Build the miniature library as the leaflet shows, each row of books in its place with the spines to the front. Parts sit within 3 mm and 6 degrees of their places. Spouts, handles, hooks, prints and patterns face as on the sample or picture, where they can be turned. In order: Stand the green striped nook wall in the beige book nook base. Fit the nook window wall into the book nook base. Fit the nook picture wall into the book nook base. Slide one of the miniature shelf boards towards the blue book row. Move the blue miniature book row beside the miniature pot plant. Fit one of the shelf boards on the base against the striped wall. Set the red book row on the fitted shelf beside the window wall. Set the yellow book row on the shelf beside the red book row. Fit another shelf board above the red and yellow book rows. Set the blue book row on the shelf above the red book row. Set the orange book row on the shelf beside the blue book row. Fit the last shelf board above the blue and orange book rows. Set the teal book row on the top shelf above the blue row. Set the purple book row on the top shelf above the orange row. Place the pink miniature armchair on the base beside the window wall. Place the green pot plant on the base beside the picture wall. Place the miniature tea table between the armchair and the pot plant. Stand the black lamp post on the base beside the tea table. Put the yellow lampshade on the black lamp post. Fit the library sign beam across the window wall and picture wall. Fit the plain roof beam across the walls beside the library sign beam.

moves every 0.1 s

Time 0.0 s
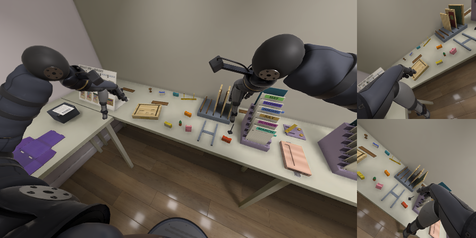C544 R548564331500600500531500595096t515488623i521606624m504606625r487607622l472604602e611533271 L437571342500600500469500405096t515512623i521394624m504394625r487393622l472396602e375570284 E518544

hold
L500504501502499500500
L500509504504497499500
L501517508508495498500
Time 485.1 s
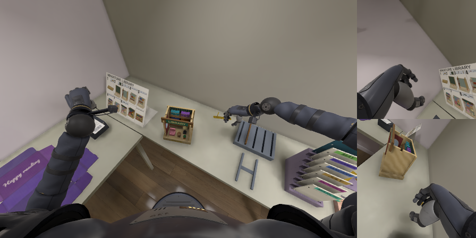C552 R577638349499600498427500568024t515527624i521567625m504566625r487567622l472569609e629561270 L400591349465571562535571439028t514482624i515424626m506456574r490460566l479461560e394615241 E500552

R548522499501484500500
R548522500501484500500
R547522501502484500500
R547522501502485500500
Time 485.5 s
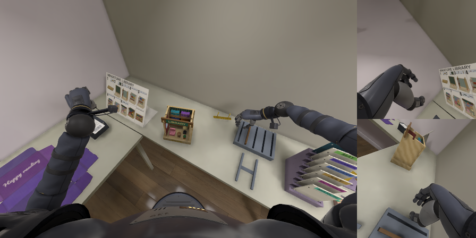C552 R597647350499600500413499550024t515527624i521567625m504566625r487567622l472569609e629567269 L400591349465571562535571439028t514482624i515424626m506456574r490460566l479461560e394615241 E500552

R546521501501486500500e489514513
R539518501501490500500e488512515
R531515501501494500500e489511513
R520510500
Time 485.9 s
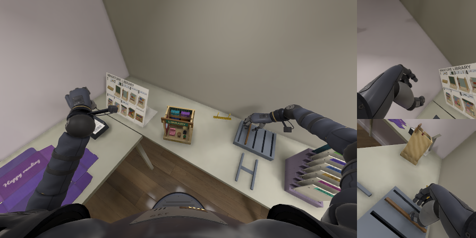C552 R613655350498600501408497538024t515527624i521567625m504566625r487567622l472569609e624573274 L400591349465571562535571439028t514482624i515424626m506456574r490460566l479461560e394615241 E500552

R511505501500498499500
R505501500
hold
hold
hold
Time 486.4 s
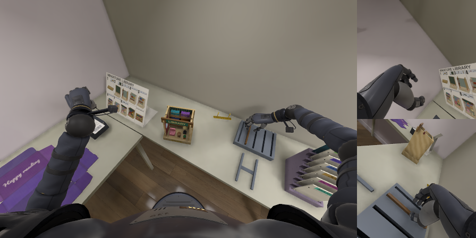C552 R615655350498600501407498537024t515527624i521567625m504566625r487567622l472569609e623574276 L400591349465571562535571439028t514482624i515424626m506456574r490460566l479461560e394615241 E500552

R500507501
R500514501
R500520500500501500500
R500521500
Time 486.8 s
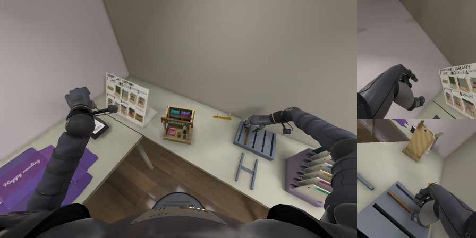C552 R615660350498600501407498538024t515527624i521567625m504566625r487567622l472569609e620577277 L400591349465571562535571439028t514482624i515424626m506456574r490460566l479461560e394615241 E500552

R500519500
R500514500
R500508500
hold
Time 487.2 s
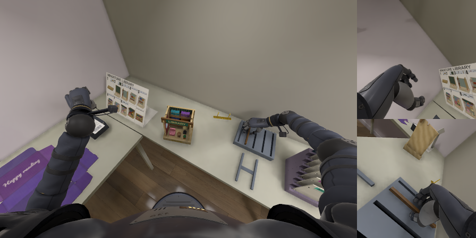C552 R615666350498600501408498538024t515527624i521567625m504566625r487567622l472569609e617581280 L400591349465571562535571439028t514482624i515424626m506456574r490460566l479461560e394615241 E500552

Rt500500501
Rt500503501i500496500m500496500r500496500l500495500
Rt500504500i500495500m500495500r500495500l500494500
Rt500505500i500495500m500495500r500495500l500494500
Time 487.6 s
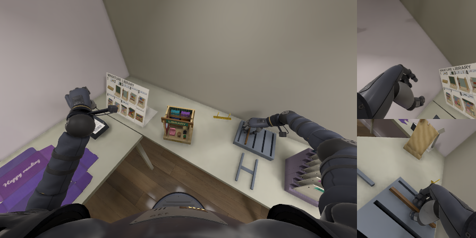C552 R615666350499600501408498538021t515528625i521565626m504564625r487565622l472566610e617581280 L400591349465570562535571439028t514482624i515424626m506456574r490460566l479461560e394615242 E500552

Rt500506500i500495500m500495500r500495500l500494500
Ri500495500m500495500r500495500l500494500
R499503500t500507500i500494500m500495500r500495500l500494500
Rt500508499i500494500m500495500r500495500l501494500
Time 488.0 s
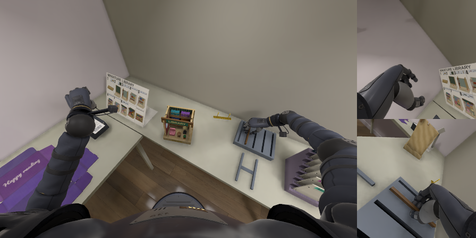C552 R616666350499600501408499538012t515531625i521558626m504558625r487558622l472558610e617581280 L400591349465570562535571439028t514482624i515424626m506456574r490460566l479461560e394615242 E500552

Rt500508499m500495500r500495500
Rt500508499i500500499m500495500r500495500
Rt500507498i500496498m500500499r500494500l500497500
Rt501512496i499493497m501499498
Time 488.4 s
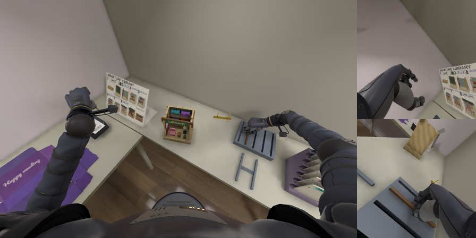C552 R615666351499600501408499538005t515534626i521556626m503554626r487551622l473553610e617581280 L400591349465570562535571439028t514482624i515424626m506456574r490460566l479461560e394615242 E500552

Rt501517494i499490497m501497498r500497499
Rr501497499
hold
hold
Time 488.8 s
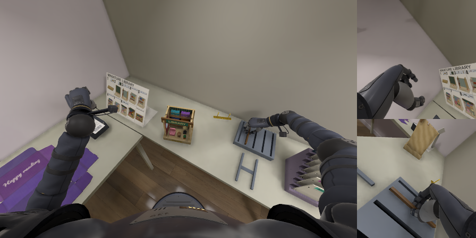C552 R615666350499600501408498538004t515535625i521555626m504553625r487550622l473551610e617581280 L400591349465571562535571439028t514482624i515424626m506456574r490460566l479461560e394615242 E500552

R499494499r500497498
R499487499
R501485500
R500488500
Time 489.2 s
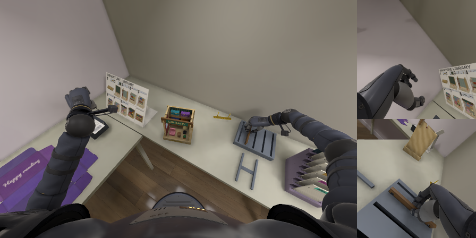C552 R615662350499600501408498538004t515535625i521555626m504553625r487550622l473551610e619578278 L400591349465571562535571439028t514482624i515424626m506456574r490460566l479461560e394615241 E500552

R499493500
R499498500
hold
hold
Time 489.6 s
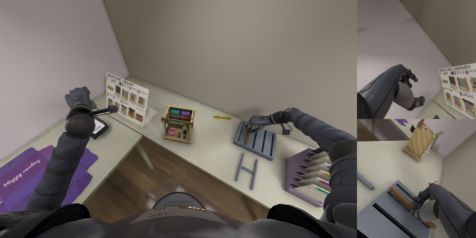C552 R615660350499600501408498538004t515535625i521555626m504553625r487550622l473551610e620577277 L400591349465571562535571439028t514482624i515424626m506456574r490460566l479461560e394615241 E500552

R491495500500503501500
R480489501500506501500e511487488
R468482501500510501500e516481484
R457476501500514502500
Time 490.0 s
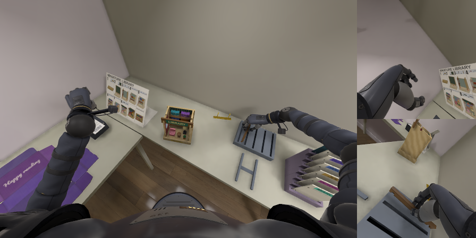C552 R607657351498600501411497546004t515535625i521555626m504553625r487550622l473551610e624573273 L400591349465570562535571439028t514482624i515424626m506456574r490460566l479461560e394615241 E500552

R452473501500516503500
R451472501500516504500
R450471501500516504500
R451471501500516503500e504480501
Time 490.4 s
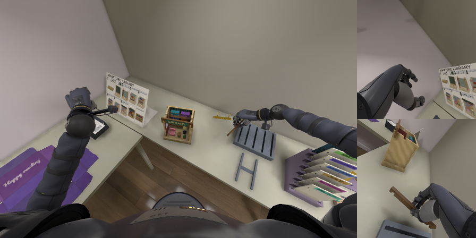C552 R586645351494600502425494565004t515535625i521555626m504553625r487550622l473551610e629566268 L400591349465571562535571439028t514482624i515424626m506456574r490460566l479461560e394615241 E500552

R454471501500515503500e502480504
R456472501500514504500e499483508
R458472501500514504500e498488508
R460472501500514503500e496499508
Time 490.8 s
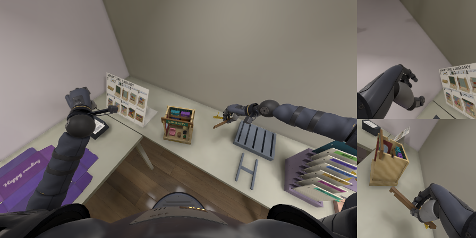C552 R569634352490599504438491578004t515535625i521555626m504553625r487550622l473551610e629558270 L400591349465571562535571439028t514482624i515424626m506456574r490460566l479461560e394615241 E500552

R459472501500515502500
R456472501501516502500
R451474502502517503500
R448479502502517503500
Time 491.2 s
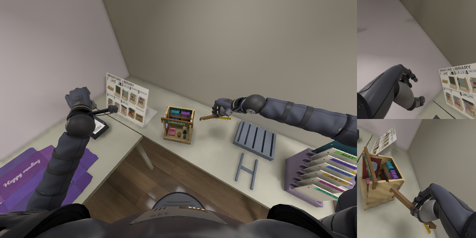C552 R548621352488599508460488591004t515535625i521555626m504553625r487550622l473551610e625561277 L400591349465570562535571439028t514482624i515424626m506456574r490460566l479461560e394615241 E500552

R446485503501517503500
R444491502501517503500e463516540
R443495501502516503500e455516541
R443499501502516502500e449518539
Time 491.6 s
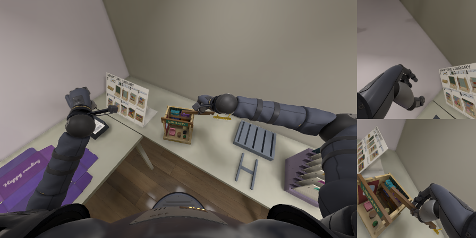C552 R527616353487598513481485597004t515535625i521555626m504553625r487550622l473551610e610568293 L400591349465571562535571439028t514482624i515424626m506456574r490460566l479461560e394615241 E500552

R447502501502515502500e446518534
R455504501502513501500
R467504500502510501500
R480502500501506501500
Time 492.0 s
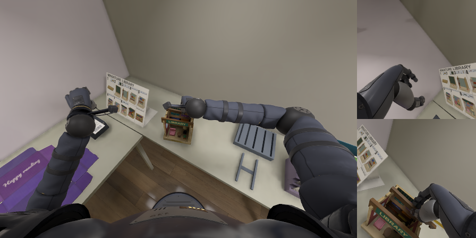C552 R504617354488597519503482598004t515535625i521555626m504553625r487550622l473551610e590575305 L400591349465571562535571439028t514482624i515424626m506456574r490460566l479461560e395615241 E500552

R491501500
R498500500500501500500
hold
R500500500
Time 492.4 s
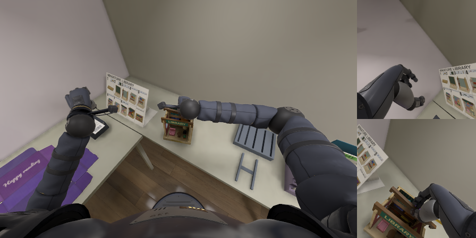C552 R502617354488597519506481598004t515535625i521555626m504553625r487550622l473551610e586576306 L400591349465571562535571439028t514482624i515424626m506456574r490460566l479461560e394615241 E500552

hold
R500502500
R501506499
R502508499500500499500
R501507500
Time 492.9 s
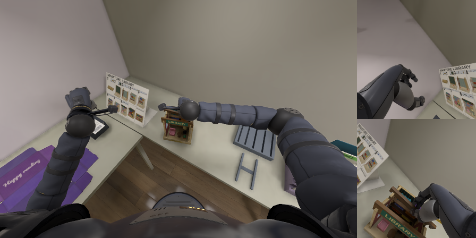C552 R502619354488597519506481598004t515535625i521555626m504553625r487550622l473551610e586577305 L400591349465571562535571439028t514482624i515424626m506456574r490460566l479461560e394615241 E500552

R500504500
R499502500
R498501500
R497501500
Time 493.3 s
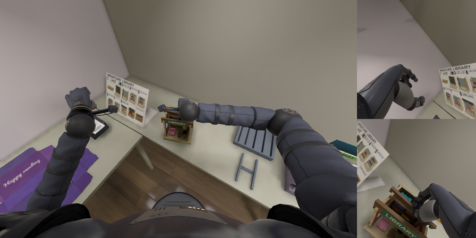C552 R502621354489597519506481598004t515535625i521555626m504553625r487550621l473551610e586577306 L400591349465571562535571439028t514482624i515424626m506456574r490460566l479461560e394615241 E500552

R498501501500500499500
R498503501500500496500
R497505500499500494500e489495506
R497505500499500494500
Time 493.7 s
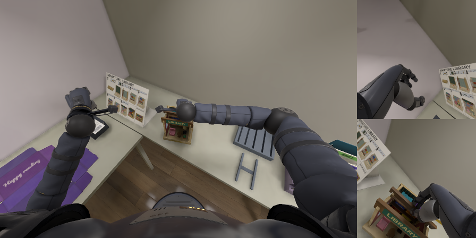C552 R501622354493598519505481598004t515536625i521555626m504553625r487550621l473551610e583577307 L400591349465571562535571439028t514482624i515424626m506456574r490460566l479461560e394615241 E500552

R498505500499500495500
R499503500499500497500
R501502500499500498500
hold
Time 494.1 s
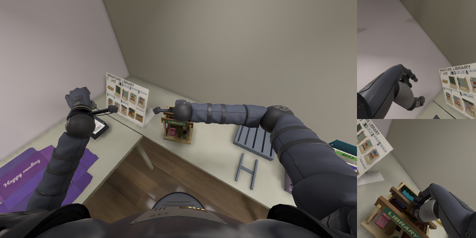C552 R500624354499599517504483598004t515536625i521555626m504553625r487550621l473551610e580576308 L400591349465571562535571439028t514482624i515424626m506456574r490460566l479461560e394615241 E500552

R501501500500500499500
R502501500
R501501500500500499500t499516494i500490496r501498499
R500502500
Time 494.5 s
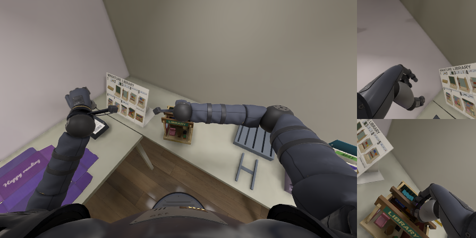C552 R501624354500599517503483598004t516536625i521555626m504553625r487550621l473551610e580576308 L400591349465571562535571439028t514482624i515424626m506456574r490460566l479461560e394615241 E500552

R499502500500500499500
R499501500500500499500
R500500500
hold
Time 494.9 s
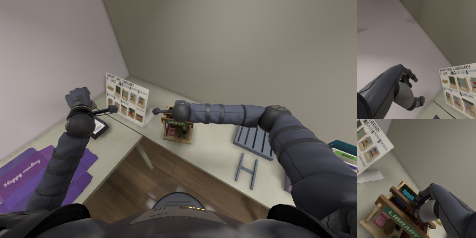C552 R500625354502599517503483598004t515535625i522555626m504553625r488550621l473551610e579576308 L400591349465571562535571439028t514482624i515424626m506456574r490460566l479461560e394615241 E500552

hold
R500502500
R500504500
R500503499499499500500
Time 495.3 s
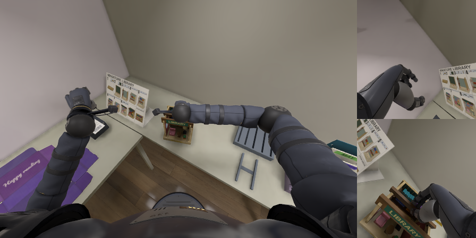C552 R500626354502599517503483598004t515536625i522555626m504553625r488550621l473551610e579577308 L400591349465571562535571439028t514482624i515424626m506456574r490460566l479461560e394615241 E500552

R501501498
R500501497
R498501497
R499500498
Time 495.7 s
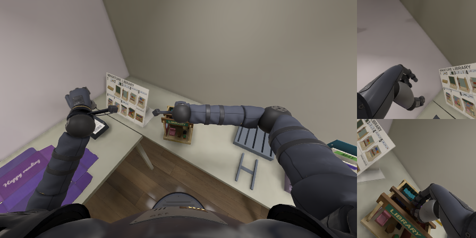C552 R500626354502599516503484599004t515536625i522556626m504553625r488550621l473551610e579577308 L400591349465571562535571439028t514482624i515424626m506456574r490460566l479461560e394615241 E500552

R501500498
R500500498
hold
R499501500495500501500
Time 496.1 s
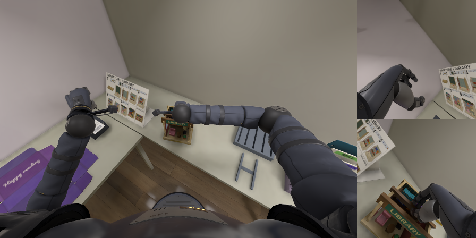C552 R500626353501599516503484599004t515536624i522556626m504554625r487550621l473551610e579577308 L400591349465571562535571439028t514482624i515424626m506456574r490460566l479461560e394615241 E500552

R500501502491500502500
R501500503489500502500
R501500503489500502500
R500500503493500502500
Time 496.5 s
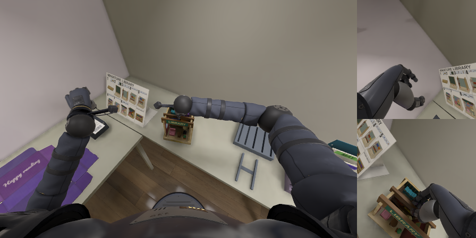C552 R500626354498600500503500600004t515536625i522555626m504553625r488550621l473551610e579576308 L400591349465571562535571439028t514482624i515424626m506456574r490460566l479461560e394615241 E500552

hold
hold
R500501500499500500500
R500503500498500500500
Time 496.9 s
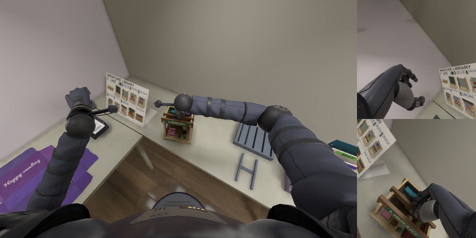C552 R500627355498600499503501600004t515536625i522555626m504553625r488550621l473551610e579576308 L400591349465571562535571439028t514482624i515424626m506456574r490460566l479461560e394615241 E500552

R500504500498500500500
R500505500498500499500t500511497i499492498m500498499
R500503500t500504499i500497499m500499499r500499500
Rt500499500i500501500m500501500r500501500l500501500
